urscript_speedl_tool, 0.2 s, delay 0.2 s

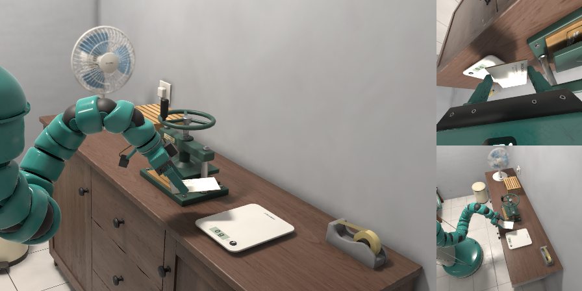R -56 527 1132, 60 79 14, -23 0 97, 75. Camera 1375, 3 35 94, 100 -8 0

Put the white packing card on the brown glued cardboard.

speedl(in_tool([0.135, 0.170, -0.070, -0.30, 0.05, -0.42]), a=5)
rq_move(104)
